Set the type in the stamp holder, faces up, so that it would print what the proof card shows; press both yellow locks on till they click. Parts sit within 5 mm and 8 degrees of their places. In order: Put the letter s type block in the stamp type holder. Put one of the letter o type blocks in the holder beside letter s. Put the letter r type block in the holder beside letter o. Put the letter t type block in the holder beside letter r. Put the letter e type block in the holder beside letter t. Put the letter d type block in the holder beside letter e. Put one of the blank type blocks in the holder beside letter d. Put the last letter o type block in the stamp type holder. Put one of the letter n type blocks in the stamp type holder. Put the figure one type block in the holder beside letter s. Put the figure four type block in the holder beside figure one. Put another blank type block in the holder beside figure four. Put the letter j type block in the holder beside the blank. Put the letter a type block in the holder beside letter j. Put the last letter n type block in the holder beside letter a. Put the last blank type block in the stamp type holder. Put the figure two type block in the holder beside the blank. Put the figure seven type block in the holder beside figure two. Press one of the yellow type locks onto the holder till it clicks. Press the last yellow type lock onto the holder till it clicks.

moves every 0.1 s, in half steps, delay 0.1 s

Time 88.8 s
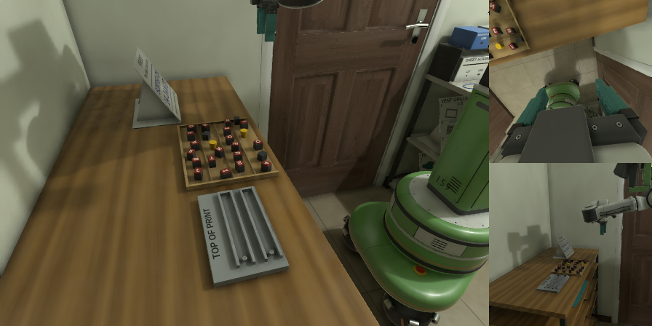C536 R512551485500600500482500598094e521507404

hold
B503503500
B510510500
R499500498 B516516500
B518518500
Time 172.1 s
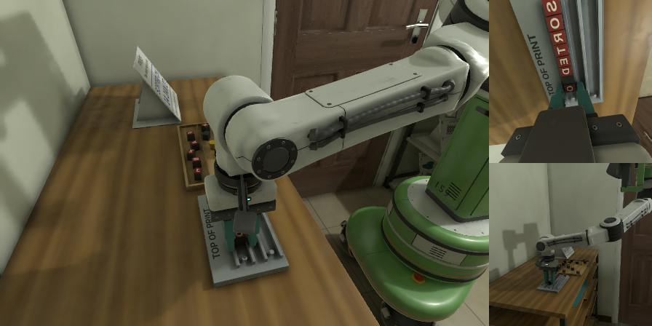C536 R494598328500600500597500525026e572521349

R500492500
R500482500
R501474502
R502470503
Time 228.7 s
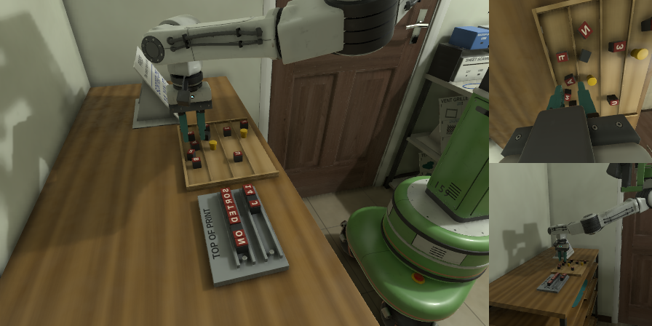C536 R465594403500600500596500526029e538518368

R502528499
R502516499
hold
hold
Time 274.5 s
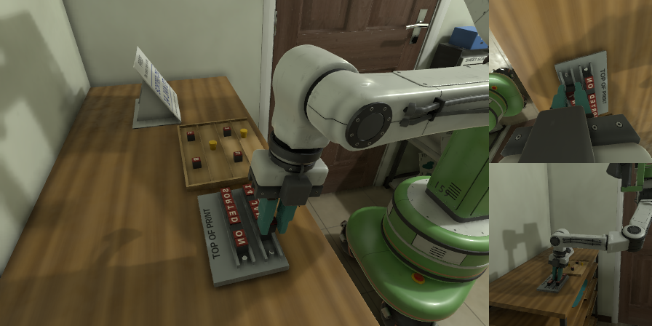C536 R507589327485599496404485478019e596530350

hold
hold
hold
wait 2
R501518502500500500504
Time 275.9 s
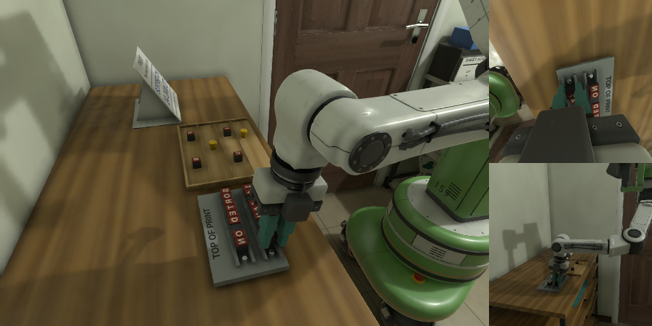C536 R507595327484599496404484475019e596533352

R501508502505500484500
R498508505504500479500
R497508506504500479500
R498506505504500486500
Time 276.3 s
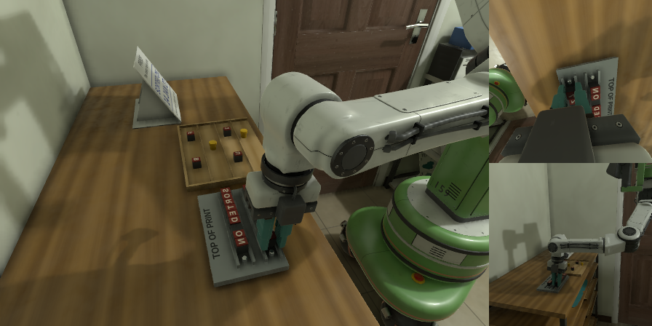C536 R507597327494600498403493475019e590531351

hold
hold
R501498502500500500510
R501500502500500500507
hold
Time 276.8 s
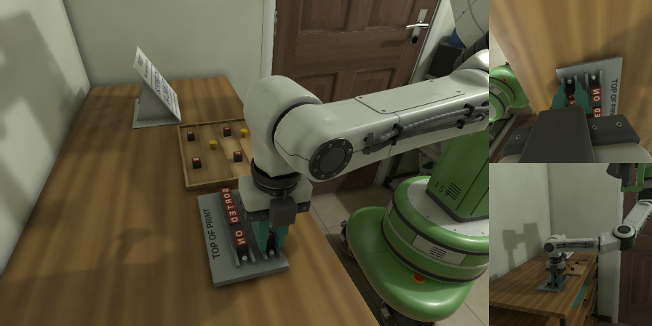C536 R506597328499600500403499475019e586530350

R500500500
hold
R500498500
hold
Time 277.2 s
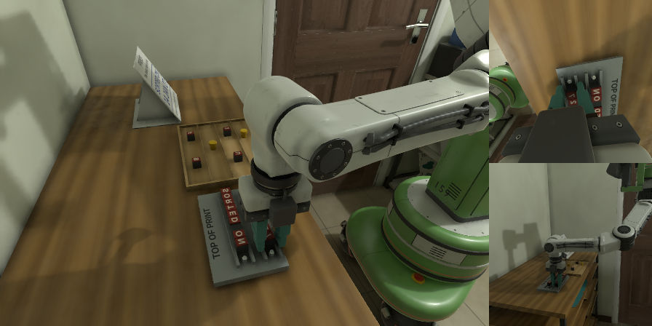C536 R506598328499600500403499475026e586530351

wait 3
R500498500
R500496500
R500492500
R500484500e501486493
R500474500
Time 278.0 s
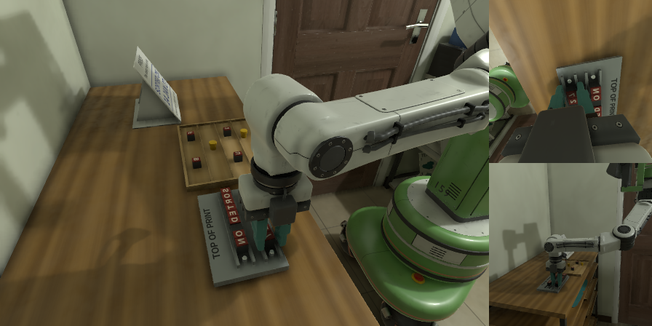C536 R506597328499600500403499475026e586530350

R499470503
R498470505500502500500
R495474516500512500500
R491478528502524499500
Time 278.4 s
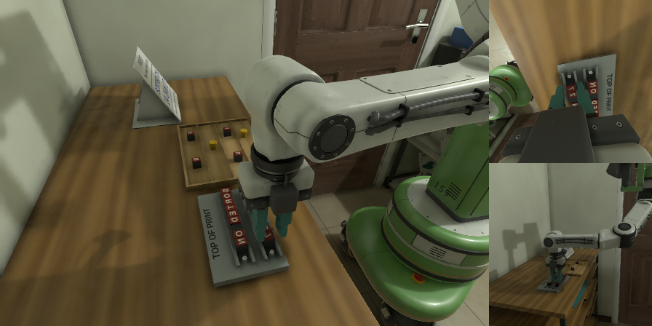C536 R506591328499600500403499476026e587527349

R484486548502544499500
R476490567500562500500
R468494585500574500500e477492499
R465496596500582500500e466488501
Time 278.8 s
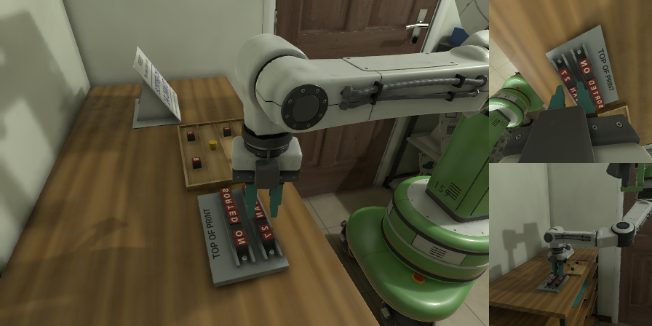C536 R503588338500600500400500506026e585526349

R462498604500586500500e459492505
R462500604500588500500e457494509
R462500604500588500500e449492511
R462498604500586500500e443490514
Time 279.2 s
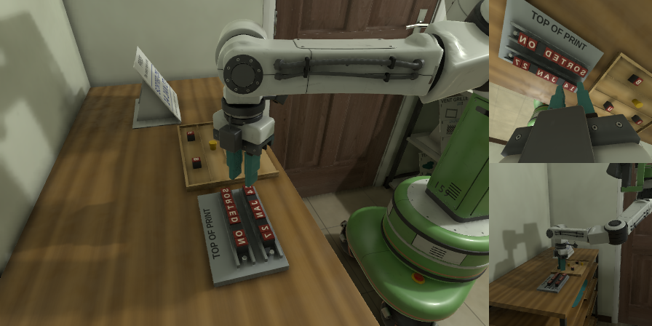C536 R494587360500600500424500565026e576524349

R464500603500586500500e439490518
R463500601500586500500e437490522
R462504604500586500500e432490527
R463508601500586500500e431492532
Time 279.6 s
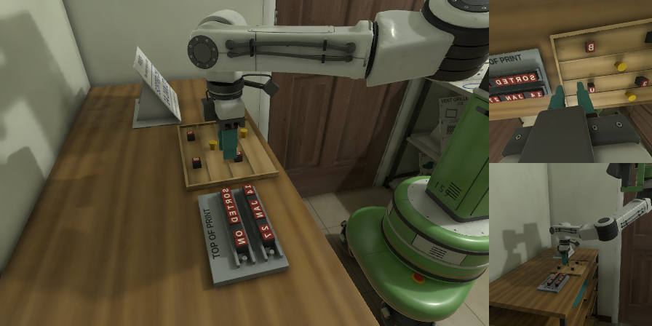C536 R486587382500600500479500598026e563521353

R468512589502580499500e439494535
R473514575503570501500e450498533
R481514552501552502500
R487510535500532500500
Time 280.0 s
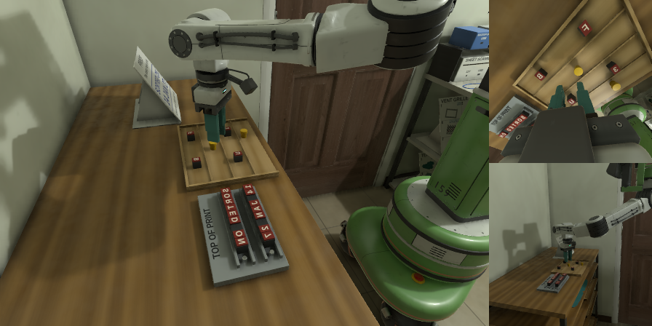C536 R479590401500600500537500593026e550520360

R494506517500516500500
hold
hold
hold
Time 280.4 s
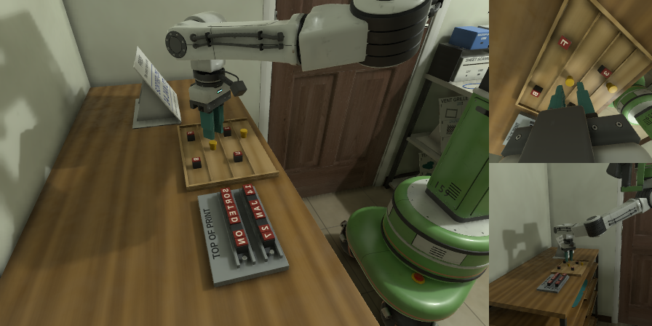C536 R477591406500600500551500586026e546520363

hold
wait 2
R500516500
R502532499
R502536499
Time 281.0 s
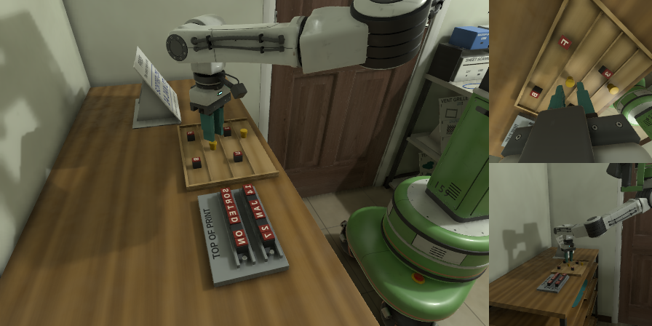C536 R477594406500600500551500586026e546521363

R500528500
hold
R500504500
hold
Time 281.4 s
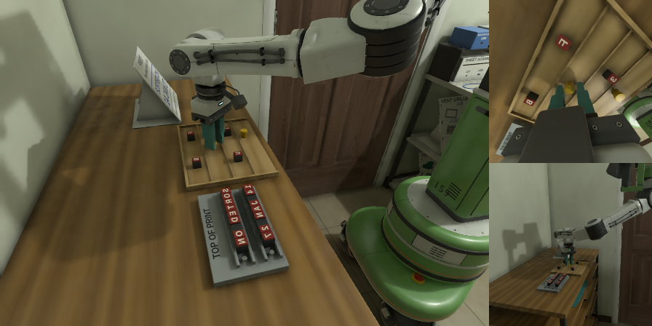C536 R477599406500600500551500586026e547524364

R500500500500500500474
hold
hold
hold
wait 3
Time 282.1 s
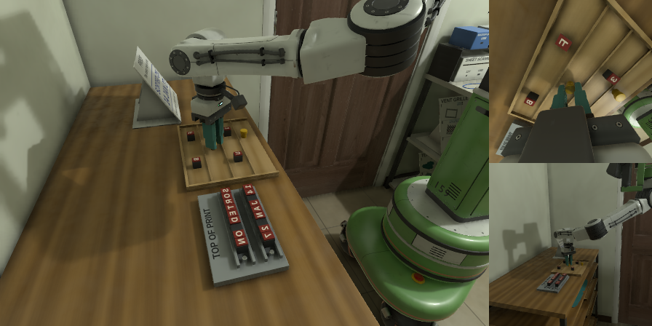C536 R477599406500600500551500586018e547524364

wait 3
R500486500
R500472500
R500462500
R500458500e496474489
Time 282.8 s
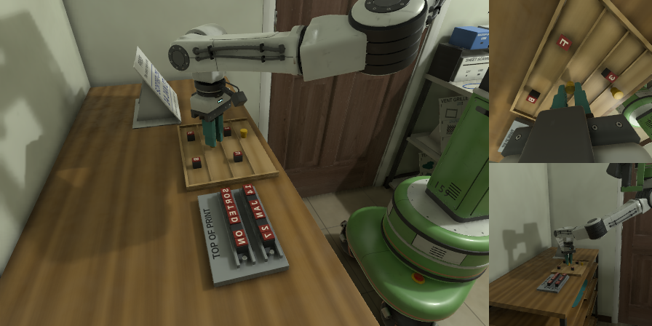C536 R477596406500600500551500586018e547523364

R502462499
R503468494
R505474484500504500500
R506482469500508500500
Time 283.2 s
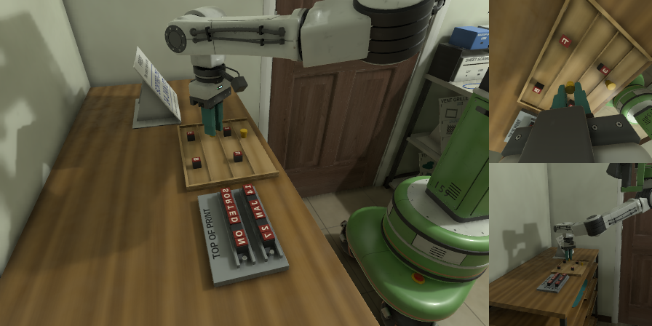C536 R477588405500600500551500586018e547519361

R512490447500514500500
R517494428500520500500
R521498408500524500500e547484464
R522500393500528500500e551482464
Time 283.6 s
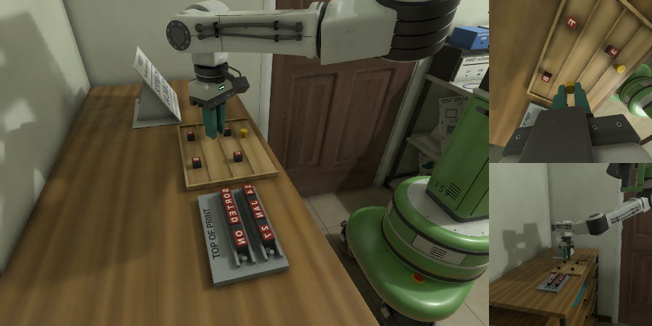C536 R480585394500600500560500580018e553517357

R524500388500528500500e553484468
R525498389500528500500e550486471
R524498388498530501500e548486475
R525500387498530501500e541488479
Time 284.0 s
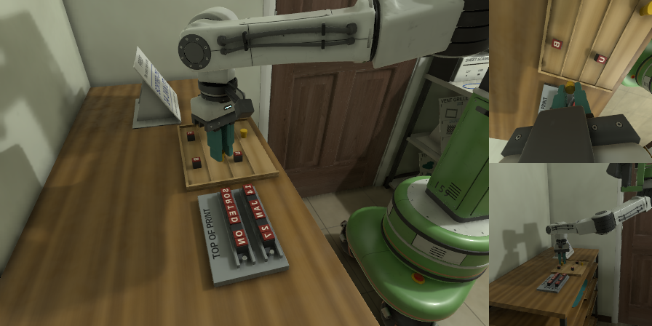C536 R485585371500600500575500566018e564513350

R525500387500530500500e537490484
R525500389500528500500e532490487
R525500389500528500500e522492490
R525504389497530499500e515494494
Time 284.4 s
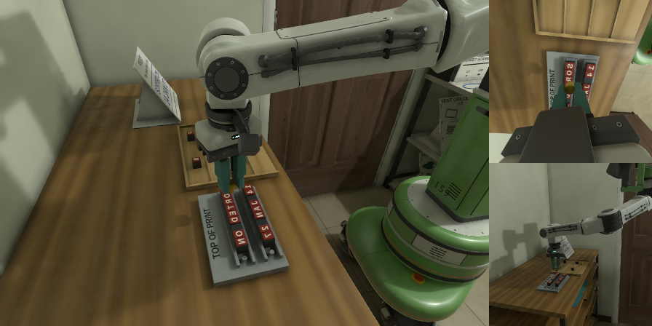C536 R491586347500600501587500548018e572511346

R521510403498528501500e510496497
R517514421498524501500
R513514442500518500500
R507510464500510500500
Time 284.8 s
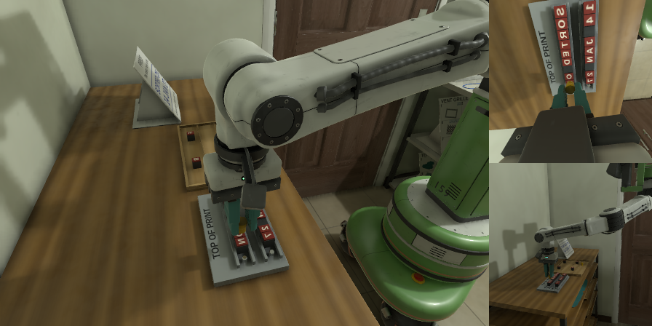C536 R496588326500600500595500530018e574510345

R504506482
R502502495498502501500
hold
hold
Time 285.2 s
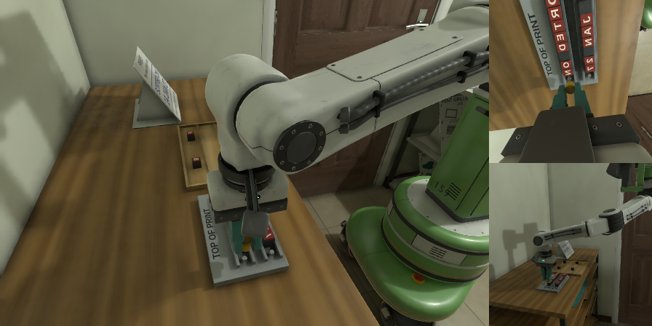C536 R497589320500600500597500525018e573511346

hold
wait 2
R498514501
R498528501
R498528501
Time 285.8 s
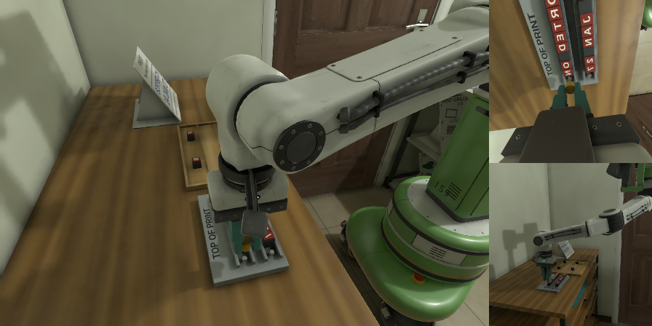C536 R497590320500600500597500525018e573512346

R500518500
R500512500
R500508500
R500508500
